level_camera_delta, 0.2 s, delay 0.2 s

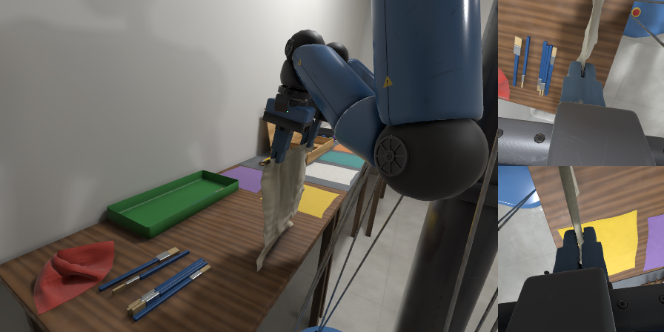R 173 164 725, -15 98 10, -83 -18 53, 8. L 73 165 570, -15 98 10, 83 18 -53, 2. Base. Camera 456, 1 32 95, 100 -4 0

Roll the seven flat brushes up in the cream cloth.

R468495522503501504501 L468494520501500504501 B500500500
